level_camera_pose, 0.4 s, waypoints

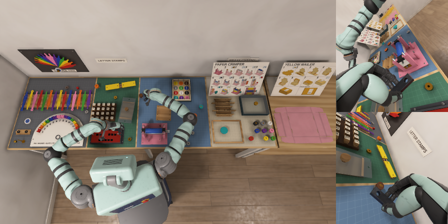R -152 1282 627, 1 100 0, -64 0 77, 13, tips 12 26 104, 20 51 106, 6 52 105. L -334 1228 356, -2 100 0, -92 -1 -40, 13, tips 13 -26 104, 21 -51 106, 6 -51 105. Base. Camera 1420, 0 93 37, 100 0 0
R462821407501600500436500577013t500500500i500500500m500500500 L416807339498600500408499460013t500500500i500500500m500500500 B500500500

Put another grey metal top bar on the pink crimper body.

R458816387501600499409501541000t502520493i498489496m500491496 L417807339499600500408499460000t503479492i498510497m499510495
